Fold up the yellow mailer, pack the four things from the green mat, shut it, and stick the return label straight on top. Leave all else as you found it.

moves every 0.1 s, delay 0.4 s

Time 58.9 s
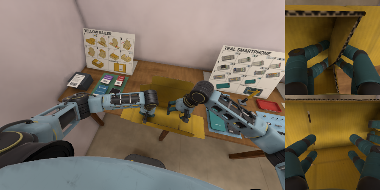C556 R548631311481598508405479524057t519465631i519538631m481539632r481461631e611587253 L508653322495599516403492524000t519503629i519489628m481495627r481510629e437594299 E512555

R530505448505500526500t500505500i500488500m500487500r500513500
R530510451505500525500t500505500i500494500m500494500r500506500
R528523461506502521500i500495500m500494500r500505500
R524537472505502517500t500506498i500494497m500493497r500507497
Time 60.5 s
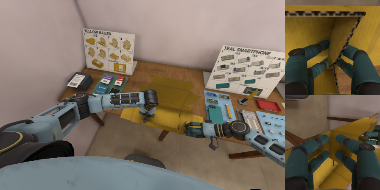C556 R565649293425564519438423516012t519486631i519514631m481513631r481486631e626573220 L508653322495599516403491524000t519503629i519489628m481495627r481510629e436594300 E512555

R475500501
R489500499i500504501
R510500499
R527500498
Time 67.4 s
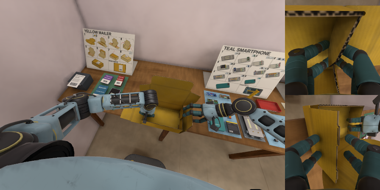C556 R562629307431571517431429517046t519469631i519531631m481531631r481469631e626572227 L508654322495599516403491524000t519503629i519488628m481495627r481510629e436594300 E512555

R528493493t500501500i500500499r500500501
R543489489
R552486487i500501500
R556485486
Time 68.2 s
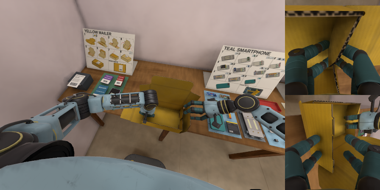C556 R562625309431571518432429517044t518470631i519530631m481530631r481469631e626572228 L508654322495599516403492524000t519503629i519488628m481495627r481510629e436594299 E512555

R541520489
R532519492
R520513494
R511507497
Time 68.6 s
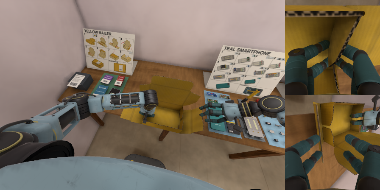C556 R583623305431570518432429517045t518470631i519531631m481530631r481470632e629563221 L508654322495599516403492524000t519503629i519488628m481495627r481510629e436594300 E512555

hold
hold
hold
R507511501499500497500
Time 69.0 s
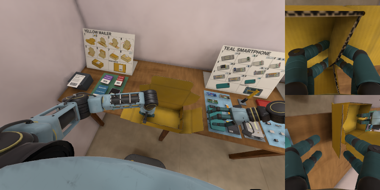C556 R592628302431570518432429517045t518470631i519531631m481530631r481470632e629562220 L508654322495599516403491524000t519503629i519488628m481495627r481510629e436594299 E512555

R509522503498499495500
R501532506
R486535509500500499500
R471526511501500502500e494522517
R461513511501500503500e494519515
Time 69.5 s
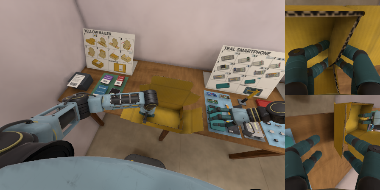C556 R594629302432571517431430518045t518470631i519531631m481530631r481470632e629563220 L508654322495599516403492524000t519503629i519488628m481495627r481510629e436594300 E512555

R457498512501500501500e496512514
R455490511500500498500
R454487511498500493500
R454488511497500489500
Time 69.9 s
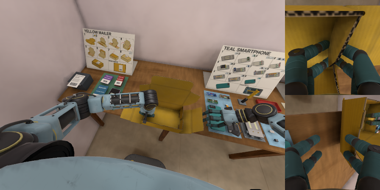C556 R590638304433572516430431518045t518470631i519531631m481530631r481470632e627570223 L508654322495599516403491524000t519503629i519488628m481495627r481510629e436594299 E512555

R458492511497501483500m500501500
R463495510499501479500
R471498509501501477500
R478501509504502476500
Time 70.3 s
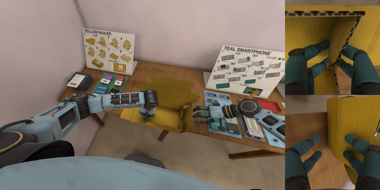C556 R573636309435575515427434518044t518470631i519530631m481530631r481470632e626572227 L508653322495599516403491524000t519503629i519488628m481495627r481510629e436594300 E512555

R483504509506502476500i500502501m500501501
R487506508508503476500i500503501
R489509507509504477500i500504501
R492511506510504477500i500504501
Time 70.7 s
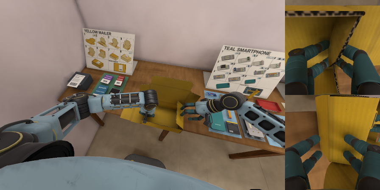C556 R562634312454588515414452519042t518470631i519528630m481530631r481470632e624575235 L508653322495599516403491524000t519503629i519488628m481495627r481510629e436594300 E512555

R495513504511505478500i500504501
R497515503512505479500
R500518502514505481500
R502520501516505484500
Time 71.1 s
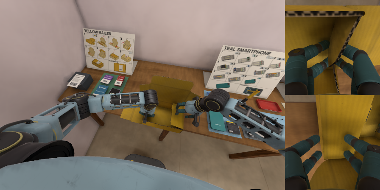C556 R558636314480595524405475519044t518470631i519530631m481531632r481470632e621579242 L508653322495599516403492524000t519503629i519488628m481495627r481510629e436594299 E512555

R504520499516503488500
R506518498514502492500i500499500
R505514498510501495500i500498499
Ri500497499
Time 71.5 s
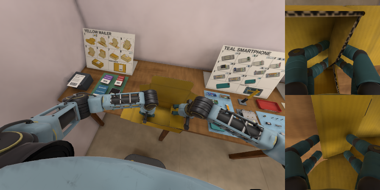C556 R557640316503593538403494522047t518470631i519533632m481531632r481470632e617583247 L508653322495599516403492524000t519503629i519488628m481495627r481510629e437594299 E512555

hold
Ri500497500
Ri500497500
hold
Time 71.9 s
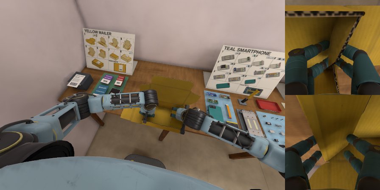C556 R558644316512585551403499524048t518470631i519533631m481531632r481470632e615587245 L508653322495599516403492524000t519503629i519488628m481495627r481510629e437594300 E512555

R505506499501500499500t500505500i500500501m500494499r500506499
R506510497506501498500
R507513496510502497500
R506515495512503497500t500505500m500495500r500505500
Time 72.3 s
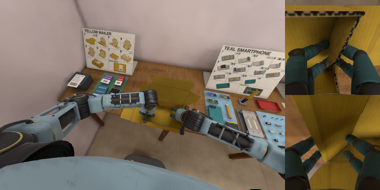C556 R558644316512584552403499524046t518470631i519532631m481531632r481470632e615587245 L508653322495599516403492524000t519503629i519488628m481495627r481510629e437594300 E512555

R506515495512503497500t500505500i500499499m500495500r500504500
R506514495511502497500t500505500r500504500
R505511496508502497500t500505500i500499499m500495500r500504500
R505507497t500505500i500499500m500496500r500504500
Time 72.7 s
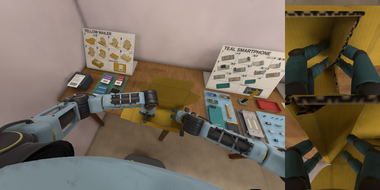C556 R559646316515580558403499525044t518474631i519534632m481526631r481475631e615588243 L508653322495599516403492524000t519503629i519488628m481495627r481510629e437594299 E512555

R504505498t500505500i500500501m500501500r500504500
Rt500505500m500501500r500504500
Rt500505500r500504500
Rt500505500r500504500
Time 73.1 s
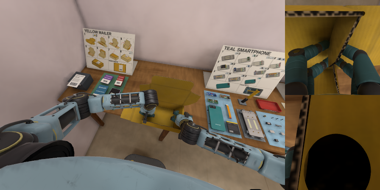C556 R560649315518572567404499528038t518480631i519534631m481522631r481480631e615591239 L508653322495599516403492524000t519503629i519488628m481495627r481510629e437594300 E512555

Rt501500500r500504501
Ri500500499r500504501
Rr500504500
Rr500506500
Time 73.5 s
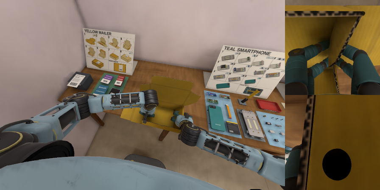C556 R560650315519572567404499528034t518486631i519536632m481524631r481484631e615591239 L508653322495599516403492524000t519503629i519488628m481495627r481510629e437594300 E512555

Rt500506498i500490499m500490497r500510496
Rt499517492i500471493m500473489r500525486
Rt499526485i500457483m500459477r500537472
Rt500526484i500460482m500459475r500539469
Ri500465484m500461476
